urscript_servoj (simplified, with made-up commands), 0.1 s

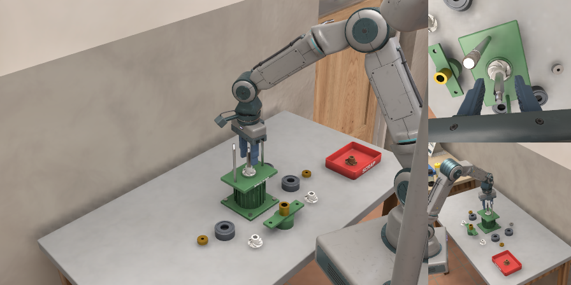R joints -9 28 32 104 -18 53 -53, 465 272 948, 0 0 -100, 98 20 0, 42. Torso joints 480. Camera -646 734 1719, 82 -26 -51, -34 -94 -6
servoj([-0.1599, 0.4803, 0.5546, 1.8216, -0.3068, 0.9258, -0.9216])
rq_move(158)
set_torso([0.480])

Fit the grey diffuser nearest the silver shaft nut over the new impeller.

servoj([-0.1215, 0.4202, 0.5846, 1.7506, -0.2604, 1.0493, -0.9925])
rq_move(88)
